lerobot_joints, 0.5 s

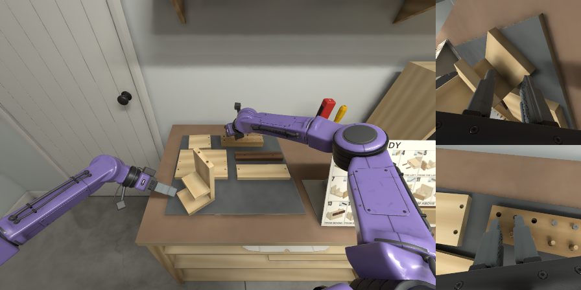R joints 102 37 60 72 -88 -43 -128, 741 -253 84, 64 6 -77, 9 -100 0, 19. L joints 71 44 99 91 -36 -73 1, 502 50 73, -17 -76 -63, 71 35 -62, 36. Torso joints 740. Base. Head -15 43. Camera 130 -22 612, 71 -20 -68, -27 -96 0
{"right_j1.pos": 101.8, "right_j2.pos": 36.6, "right_j3.pos": 59.6, "right_j4.pos": 71.5, "right_j5.pos": -87.7, "right_j6.pos": -43.1, "right_j7.pos": -128.2, "right_grip.pos": 20, "left_j1.pos": 71.2, "left_j2.pos": 44.4, "left_j3.pos": 98.7, "left_j4.pos": 91.1, "left_j5.pos": -35.7, "left_j6.pos": -72.6, "left_j7.pos": 1.4, "left_grip.pos": 38, "t1.pos": 740.3, "forward.pos": 0.0, "left.pos": 0.0, "turn_left.pos": 0.0, "pan.pos": -15.5, "tilt.pos": 43.0}

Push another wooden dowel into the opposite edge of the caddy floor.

{"right_j1.pos": 101.8, "right_j2.pos": 36.7, "right_j3.pos": 59.6, "right_j4.pos": 71.5, "right_j5.pos": -87.7, "right_j6.pos": -43.1, "right_j7.pos": -128.2, "right_grip.pos": 20, "left_j1.pos": 67.4, "left_j2.pos": 19.9, "left_j3.pos": 99.9, "left_j4.pos": 44.8, "left_j5.pos": 12.9, "left_j6.pos": -116.6, "left_j7.pos": 17.8, "left_grip.pos": 38, "t1.pos": 740.6, "forward.pos": 0.0, "left.pos": 0.0, "turn_left.pos": 0.0, "pan.pos": -15.5, "tilt.pos": 43.0}
